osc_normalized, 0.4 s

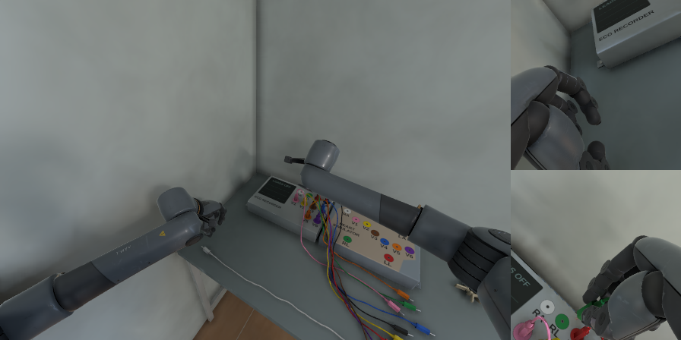R 734 -179 186, 14 -2 -99, 94 -30 14, 1, tips 17 39 123, 24 58 125, 6 55 124, -14 43 56. L 566 144 101, -5 -6 -100, -96 27 3, 7, tips 17 -30 108, 25 -64 109, 6 -44 75, -13 -40 67. Base. Camera 136 2 668, 80 2 -61, 3 -100 0

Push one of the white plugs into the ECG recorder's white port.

[0.197, -0.122, -0.354, -0.074, 0.037, -0.018, 1.00, 0.000, 0.000, 0.000, 0.000, 0.000, 0.000, 0.000, 0.000, 0.000, 0.000, 0.000, 0.000, -0.084, 0.316, -0.223, 0.078, -0.076, 0.005, 0.84, 0.000, 0.000, 0.000, 0.000, 0.000, 0.000, 0.000, 0.000, 0.000, 0.000, 0.000, 0.000, 0.000, 0.000, 0.000]
